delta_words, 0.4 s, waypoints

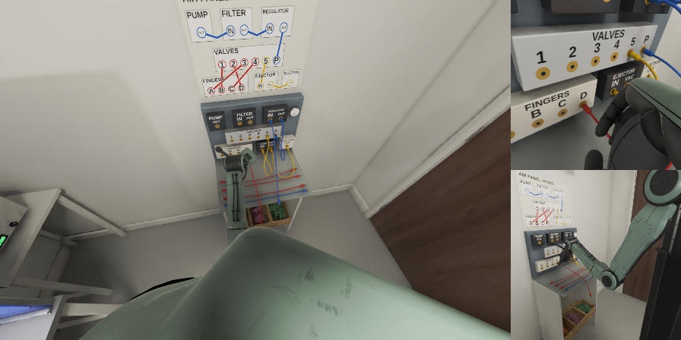R -81 707 603, -33 89 31, 68 -1 73, 10, tips 22 35 128, 23 77 131, 8 52 90, -13 48 80. Base. Head -65 52. Camera 1625, 0 79 62, 100 0 0

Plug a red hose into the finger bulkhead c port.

R left 33 down 14 near 21 ccw 33 close 1t500500500i499500500m500500500r500500500 B500500500 E501500
